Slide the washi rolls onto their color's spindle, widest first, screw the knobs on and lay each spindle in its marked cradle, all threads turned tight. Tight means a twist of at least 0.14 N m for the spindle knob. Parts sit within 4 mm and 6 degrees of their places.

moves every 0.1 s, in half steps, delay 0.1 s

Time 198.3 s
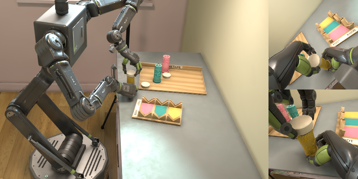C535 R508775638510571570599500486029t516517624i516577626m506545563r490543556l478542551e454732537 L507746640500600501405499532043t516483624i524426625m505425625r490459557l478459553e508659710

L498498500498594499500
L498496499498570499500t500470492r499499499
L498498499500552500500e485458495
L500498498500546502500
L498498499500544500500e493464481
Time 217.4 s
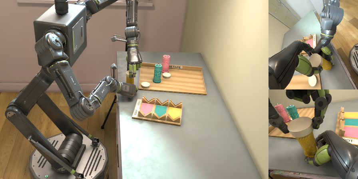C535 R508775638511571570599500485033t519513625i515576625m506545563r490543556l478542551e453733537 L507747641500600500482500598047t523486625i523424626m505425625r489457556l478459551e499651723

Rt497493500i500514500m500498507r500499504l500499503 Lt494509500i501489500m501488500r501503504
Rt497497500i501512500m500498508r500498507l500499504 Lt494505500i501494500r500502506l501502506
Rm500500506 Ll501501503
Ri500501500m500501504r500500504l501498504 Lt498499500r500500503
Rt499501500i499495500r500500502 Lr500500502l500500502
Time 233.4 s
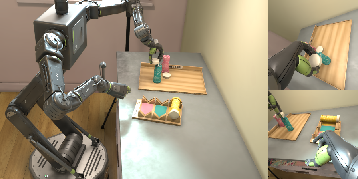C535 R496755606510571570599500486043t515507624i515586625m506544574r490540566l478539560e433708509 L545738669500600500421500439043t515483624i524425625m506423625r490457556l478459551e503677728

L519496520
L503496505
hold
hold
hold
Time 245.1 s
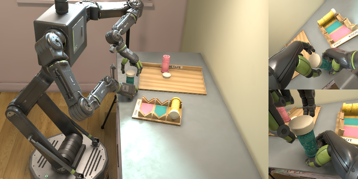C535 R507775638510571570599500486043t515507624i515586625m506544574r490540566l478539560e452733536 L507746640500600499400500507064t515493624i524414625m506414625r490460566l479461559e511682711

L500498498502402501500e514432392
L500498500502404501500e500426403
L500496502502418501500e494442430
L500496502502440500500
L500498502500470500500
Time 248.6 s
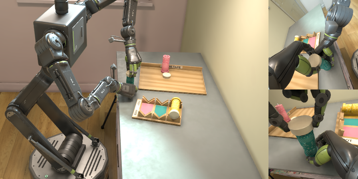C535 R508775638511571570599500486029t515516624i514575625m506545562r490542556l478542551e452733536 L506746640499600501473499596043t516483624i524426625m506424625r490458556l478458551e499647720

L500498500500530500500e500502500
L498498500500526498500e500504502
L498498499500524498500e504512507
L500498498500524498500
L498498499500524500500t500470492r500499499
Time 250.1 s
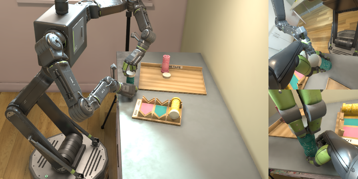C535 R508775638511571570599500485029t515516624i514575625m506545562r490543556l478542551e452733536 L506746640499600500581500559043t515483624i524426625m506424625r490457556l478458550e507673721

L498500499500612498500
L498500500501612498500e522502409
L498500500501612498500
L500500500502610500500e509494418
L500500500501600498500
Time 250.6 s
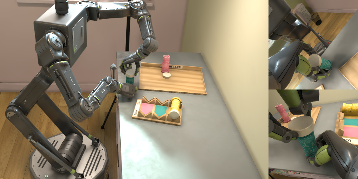C535 R508775638510571570599500486029t515516624i514575625m506545562r490543556l478542551e452733536 L506746640499600499587501451043t515483624i524426625m506424625r490457556l478458550e514675694

L498500500501584498500e501488451
L498500500501556498500t500484497i499508498m500508498
L500500502501526498500t499500500i500501500m500501500
L500500502t500502500i500498500m500498500
Lt500503500i500496500m500496500
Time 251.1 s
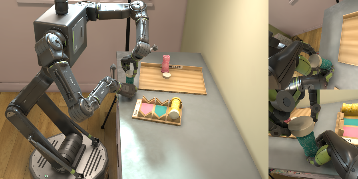C535 R508775638510571570599500486029t514516624i514575625m506545562r490543556l478542551e452733536 L506746640499600500559501419046t515485625i524425625m506424626r490457556l478458550e514673687

Lt500508500i500489500m500490500r500501502l500501501
Lt499508500i500489500r500502506l501502505
Lt500505500i500494500m500495500r500501504l500501504
Lt500500499r500501503l501502504
Lt500499500i500501500m500501500r500501505l500501504
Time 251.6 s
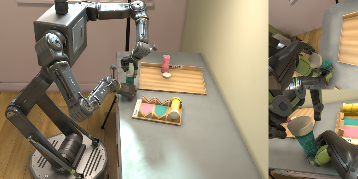C535 R508775638510571570599500486029t514516624i514575625m506545562r490543556l478542551e452733536 L506746640500600500559500419064t515493625i524414625m506414626r490459560l478460555e514673686

Lt500499500i500501500l501501504
L498498500500486500500r500500504
L498498500500460500500l500500502
L498500500500430500500l500500501e500502533
L499500502500408500500
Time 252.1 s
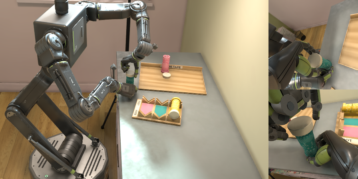C535 R508775638510571570599500486029t514516624i514575625m506545562r490543556l478542551e452733536 L506746640500600500574500433062t515492624i524415625m506415626r490460565l479461559e514674688

L499498502498396500500
L496498501498392500500e489508583
L496496501500390500500
L498496500500390500500e474492592
L498498500498392500500
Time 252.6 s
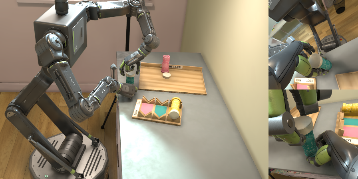C535 R508775638510571570599500486029t514516624i514575625m506545562r490543556l478542551e452733536 L506746640500600501594500535062t515492624i524415625m506415626r490460566l479461559e510674712

L498498499498390499500e463484587
L498498499498396499500e462472573
L498496499498406500500
L498498499500414500500e474450529
L498498499500436500500
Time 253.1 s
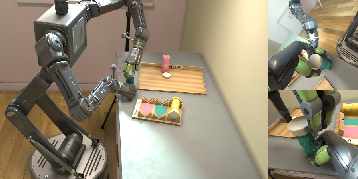C535 R508775638510571570599500486029t514516624i514575625m506545562r490543556l478542551e452733536 L506746640500600501535499594062t515492624i524415625m506415626r490460566l479461559e503669728

L497496497498460500500e492454494
L497498497498470500500
L500498498500470500500e497440468
L498500500500470500500e496440464
L496498501500470500500e497464478
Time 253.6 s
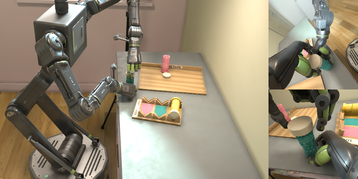C535 R508775638510571570599500486029t514516624i514575625m506545562r490543556l478542551e452733536 L507746640500600500495500600062t515492624i524415625m506415626r490460566l479461559e500652723

L496498499500472502500
L498498499500462502500e500570545
L498500500500442500500e499608558
L503498503500426498500
L505496503500416498500
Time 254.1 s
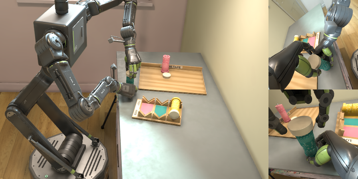C535 R508775638510571570599500486029t514516624i514575625m506545562r490543556l478542551e452733536 L506746640499600500459499591062t515492624i524415625m506415626r490460566l479461559e500663730

L504496499500404500500
L501498498500394500500e548536423
L500498498500392500500
L500498498502392500500e548524382
Re502496501 L500500500502390500500e537516378
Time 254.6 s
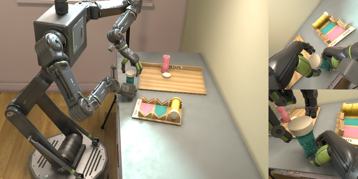C535 R508775638510571570599500486029t514516624i514575625m506545562r490543556l478542551e452733536 L507746640499600499402499521062t515492624i524415625m506415626r490460566l479461559e508677718

L498500500502390500500e524484375
L494502501502390501500e511450382
L497496503502400501500e500434403
L499496502502416501500e493440428
L499498502502444501500
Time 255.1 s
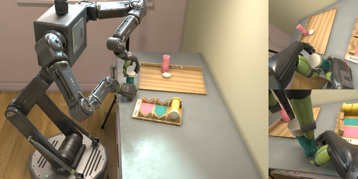C535 R508775638510571570599500486029t515516624i514575625m506545562r490543556l478542551e452733536 L507746640500600499428499431062t515492624i524415625m506415626r490460566l479461559e514670689

hold
L499498502500494500500
hold
hold
Lt500488500i500512500m500512500
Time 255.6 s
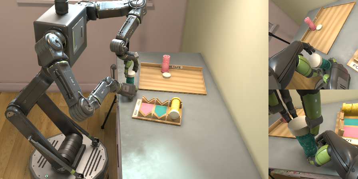C535 R508775638510571570599500486029t515516624i514575625m506545562r490543556l478542551e452733536 L507746640500600500441500419062t515492624i524415625m506415626r490460566l479461559e513667684

hold
L499500502t500489500i500512500m500511500
Lt500501500i500501500m500501500
Lt501489498i499505499m500506498r500500499l500500499
Lt502477495i498510498m499510496r500500497l501500497
Lt502468492i498514497m499514495
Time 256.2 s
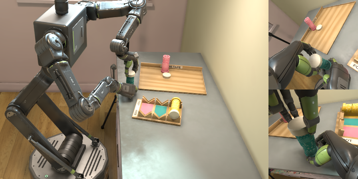C535 R508775638510571570599500486029t515516624i514575625m506545562r490543556l478542551e452733536 L507746640500600500441500419046t515485625i524424626m506424626r490460566l479461559e513667684

Lt502470492r500500497l501499497
Lt502469492i499516496m500516495r500500497l501499497
hold
Lr500500497l500500498
hold
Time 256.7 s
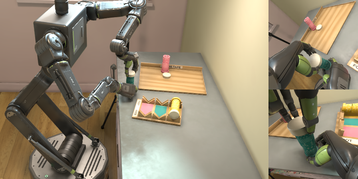C535 R508775638510571570599500486029t515516624i514575625m506545562r490543556l478542551e452733536 L507746640500600500441500419043t515483624i525426625m506425625r491460560l479460554e513667684

Lr500499497l500500498
hold
L500498500500516500500
L500498500500542500500r499499499l500499499e496482509
L498498500500570500500
L498498500500592500500
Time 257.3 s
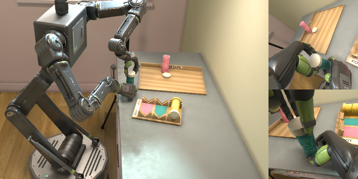C535 R508775638510571570599500486029t515516624i514575625m506545562r490543556l478542551e452733536 L507746640500600500426500433043t515483624i525426625m506425625r490458557l479460552e513665685

L498498500500604500500r500499499l500499499e490470562
L498498500500608498500
L498498500500610498500e477472596
L498498500500610500500
L498498499500610500500e461476604
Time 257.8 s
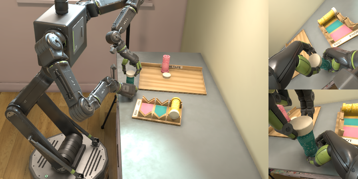C535 R508775638510571570599500486029t515516624i514575625m506545562r490543556l478542551e452733536 L507746640500600500403499526043t515483624i525426625m506425625r490458556l478458551e509658703

L498498499500610500500
L498498500498592499500e464466548
L500498500498564499500
L500498498500544500500
L498498499500538502500e493482496
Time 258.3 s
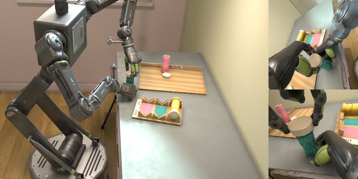C535 R508775638510571570599500486029t515516624i514575625m506545562r490543556l478542551e452733536 L507746640500600500456500590043t515483624i525426625m506425625r490458556l478458551e500648719

L498498499500536500500e496492501
L498500500500536500500e499500504
L498500500500534500500e500502502
L498498500498528500500e500504502
L498498500500524500500e502506501
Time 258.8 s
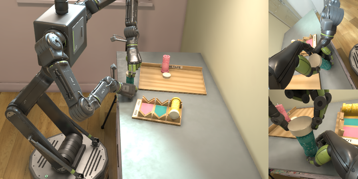C535 R508775638510571570599500486029t515516624i514575625m506545562r490543556l478542551e452733536 L507746640499600501483499599043t515483624i525426625m506425625r490458556l478458551e499647720

L500498498500524498500e504518509
L498498499500524498500
Rt500530493 L496498499500524500500
L498498500500524500500
L498498500498524500500
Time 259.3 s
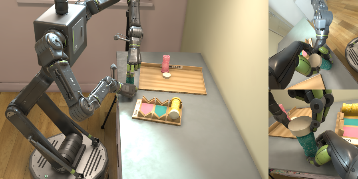C535 R508775638510571570599500485029t514516624i514575625m506545562r490543556l478542551e452733536 L506746640500600501505499600043t515483624i525426625m506425625r490458556l478458551e500654725

L498498499498524499500e503550520
L498498499500534498500e506560515
L498498500502560500500e515578501
L499498502500584500500
L498498500498598500500
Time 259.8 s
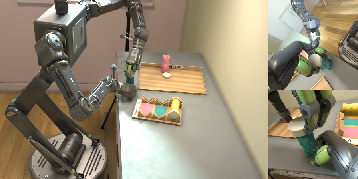C535 R508775638510571570599500485029t514516624i514575625m506545562r490543556l478542551e452733536 L506746640500600501544499590043t515483624i525426625m506425625r490458556l478458551e502670729

L498498499500606500500e538528427
L498498499500608498500e539512411
L498500500500610498500
L498500500501610498500e527500405
L499500502501612498500e521488405
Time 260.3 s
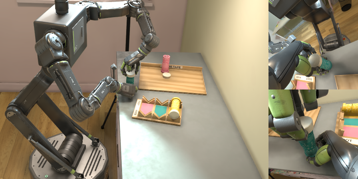C535 R508775638510571570599500486030t514516624i514575625m506545562r490543556l478542551e452733536 L506746640500600499599501513043t515483624i525426625m506425625r490458556l478458551e511678711

L500500502502612500500e514484410
L500500502501610498500e508484420
L500500502501594498500
L500500502503574497500t501474494i497512498m501512497
L500500502501542498500t500490498i499505499m500505499e500492473
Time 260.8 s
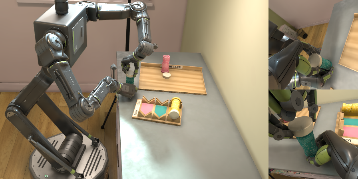C535 R508775638510571570599500486030t514516624i514575625m506545562r490543556l478542551e452733536 L506746640499600499568500427043t515483624i525426625m506425625r490458556l478458551e514675690

L499500502501516498500t500501500i500499500m500499500
Lt500503500i501497500m499497500
Lt500504500i500495500m500495500
Lt500508500i500490500m500490500r500502503l500501501
L500498500t500506500i499492500m500493500r500502506l501502505
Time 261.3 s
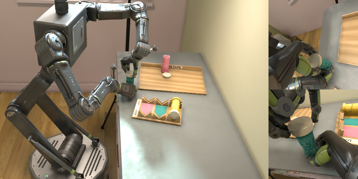C535 R508775638510571570599500486030t514516624i514575625m506545562r490543556l478542551e452733536 L506747640500600500558500419051t516488624i525421625m506421625r490458556l478458551e514674687

Lt500503500i499496500r500502506l500501504
Lm500499500r500500503l500501503
Lr500500502l500500502
L499498502500496500500r500500502
L499498502500476500500l500500502
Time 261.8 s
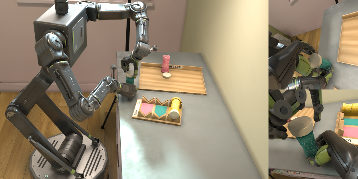C535 R508775638510571570599500486030t514516624i514575625m506545562r490543556l478542551e452733536 L507747640500600500559501419062t515492624i524415625m506415625r490460563l478460556e514674686

L498498500498448500500r500500502
L496498501498420500500r500500502l500500502e498504546
L498498500500400500500r500500502
L498498500500394500500
L498498500498392500500l501500501e485502586
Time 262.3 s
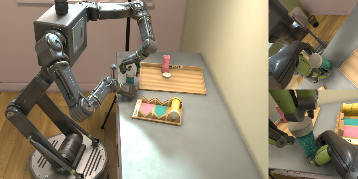C535 R508775638510571570599500486030t514516624i514575625m506545562r490543556l478542551e452733536 L506747640500600500596500472062t515492624i524415625m506415625r490460566l478460559e514676696

L497498503498392500500
L498498500500390500500l501501501e472494591
L498498499500390500500
L498496499500392498500e462480583
L498498500498402499500
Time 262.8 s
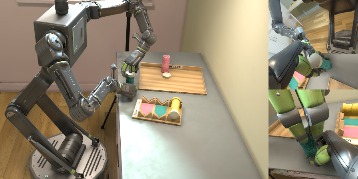C535 R508775638510571570599500486030t514515624i514575625m506545562r490543556l478542551e452733536 L506747640500600501573500568062t515492624i524415625m506415625r490460566l479461560e508675719

L498498500498410500500e468462549
L498498499498422500500
L497496497498440500500e486444503
L497498497500454500500
L498498499500460500500
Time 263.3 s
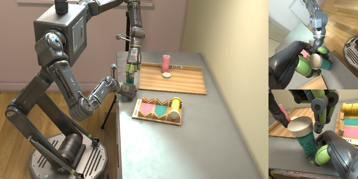C535 R508775638510571570599500486030t514516624i514575625m506545562r490543556l478542551e452733536 L506747640500600500510500599062t515492624i524415625m506415625r490460566l479461560e500664730

L498498499500460500500e496468491
L496498499500458502500e497514513
L498500500500448502500e497560531
L502498501500434500500
L502498501500428498500
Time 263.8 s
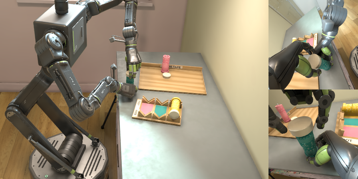C535 R508775638510571570599500486030t514516624i514575625m506545562r490543556l478542551e452733536 L506747640499600501468499595062t515492624i524415625m506415625r490460566l479461560e499663731

L502496500500418498500
L501498498500404498500e538538450
L501498498500394498500
L501498498500392500500e551528394
L500498500500390500500
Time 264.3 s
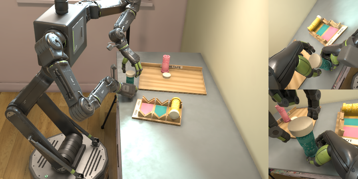C535 R508775638510571570599500486030t514515624i514575625m506545562r490543556l478542551e452733536 L507746640500600500407500537062t516492624i524415625m506415625r490460566l479461560e506676723

Re498502499 L498500500502390500500e536514381
L496500501502390501500e526472381
L498498500502392501500e510444387
L498498500502404501500e502436411
L497498503502420501500e496452437
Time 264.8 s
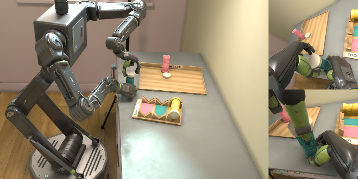C535 R508775638510570570599500486030t514516624i514575625m506545562r490543556l478542551e452733536 L507747640500600499419499441062t516492624i524415625m506415625r490460566l479461560e514674693

L499496502502448500500
L499500502
hold
hold
L498498500t499497500i500503500m501502500
L498496500498500500500t499488500i500512500m501512500
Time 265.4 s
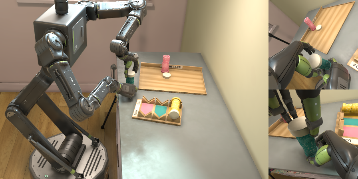C535 R508775637510571570599500486030t514516624i514575625m506545562r490543556l478542551e452733536 L507746640500600500441500420062t516492624i524415625m506415625r490460566l479461560e513669684

Lt500488500i500512500m500512500
Lt500489500i500507500m500511500
Lt500497500i500501500m500502499
Lt501485498i499506499m500507498r500500498l500500498
Lt502473494i499512498m499512496r500500497l500500497
L499500502500504500500t502470492i499514497m499514495l501500497
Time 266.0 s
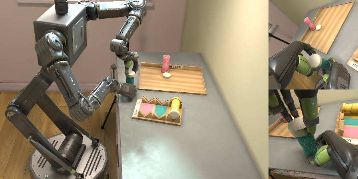C535 R508775637510571570599500486030t514516624i514575625m506545562r490543556l478542551e452733536 L507746640500600500441499420045t515484625i524425625m507423626r490460565l479461559e513669685

L498498500500528500500t502469492i498516497m499517495r500500497l501499497e497486505
L498498500500554500500i498517496m500517495r500500497
L498498500500580498500r500500497l500500498
L498498500500600498500r500500497l500500498e491468551
L498498500500610500500
